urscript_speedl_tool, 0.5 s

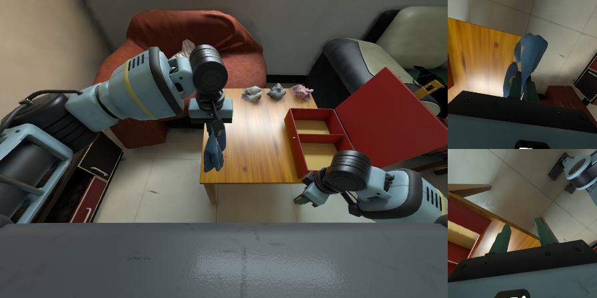R 279 521 138, -1 100 0, -70 -1 -71, 50. L -34 381 298, -1 100 1, -100 -1 0, 7. Base. Head 0 58. Camera 1218, 0 85 53, 100 0 0

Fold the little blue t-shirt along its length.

speedl(in_tool([0.000, 0.000, 0.000, 0.00, 0.00, 0.00]), a=5) # right
rq_move(139) # right
speedl(in_tool([0.004, 0.005, -0.013, 0.01, 0.00, -0.48]), a=5) # left
rq_move(238) # left
set_base([0.000, 0.000, 0.000])
set_head([0.00, 0.00])
